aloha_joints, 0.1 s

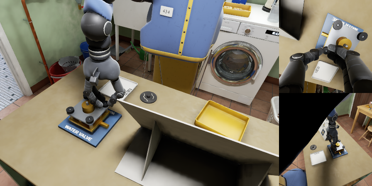R joints 129 26 -127 116 -59 23 -106, 687 -108 96, 1 0 -100, 19 -98 0, 12, tips 0 -18 176, 15 16 178, -15 17 177. Torso joints 582. Camera 1090 161 552, -71 -25 -66, -36 93 3
[2.247, 0.455, -2.219, 2.017, -1.033, 0.400, -1.856, 0.08, 0.000, -0.018, 0.176, 0.015, 0.016, 0.178, -0.015, 0.017, 0.177, 0.582]

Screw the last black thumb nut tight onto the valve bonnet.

[2.218, 0.468, -2.183, 2.011, -1.072, 0.387, -1.421, 0.00, 0.000, -0.009, 0.172, 0.015, 0.007, 0.174, -0.015, 0.010, 0.175, 0.583]
